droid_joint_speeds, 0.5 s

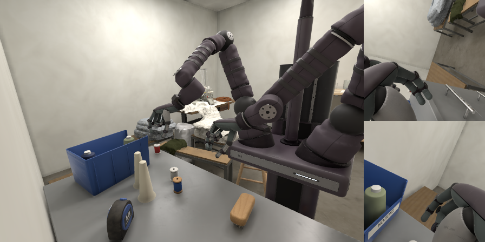R joints 6 -3 -1 126 90 -49 -51, 480 -396 103, 37 -9 -93, 25 -95 19, 29, tips 15 10 139, 15 73 141, 7 35 80, -9 32 69, -22 32 62. L joints -17 21 29 143 -29 -16 -47, 389 -154 57, 46 -31 -83, 32 93 -17, 41, tips 15 -14 139, 24 -70 141, 6 -70 141, -9 -32 70, -22 -32 62. Torso joints 495. Camera 886 210 346, -66 -71 -26, -72 69 -5

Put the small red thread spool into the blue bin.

[0.00, 0.00, 0.00, -0.01, 0.00, 0.00, -0.01, 0.74, 0.000, 0.000, 0.000, 0.000, 0.000, 0.000, 0.000, 0.000, 0.000, 0.000, 0.000, 0.000, 0.000, 0.000, 0.000, 0.00, 0.00, 0.00, 0.00, 0.00, 0.00, 0.00, 0.64, 0.000, 0.000, 0.000, 0.000, 0.000, 0.000, 0.000, 0.000, 0.000, 0.000, 0.000, 0.000, 0.000, 0.000, 0.000, 0.000]
